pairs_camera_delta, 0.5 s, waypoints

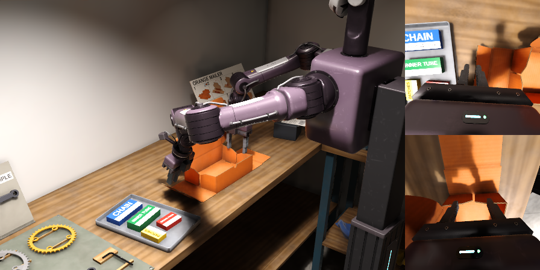R 143 53 1953, -2 91 41, 79 26 -56, 67. L -108 159 1675, -27 77 58, 63 -31 71, 16. Base. Camera 1770, 1 -91 -41

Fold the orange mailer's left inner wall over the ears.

R: position x=+3 y=+14 z=+6 rotation rx=-0.2 ry=+0.2 rz=-0.5 grip=-2 | L: position x=-8 y=+48 z=+14 rotation rx=-0.1 ry=+0.0 rz=+0.0 | base forward=+0 left=+0 turn_left=+0.0
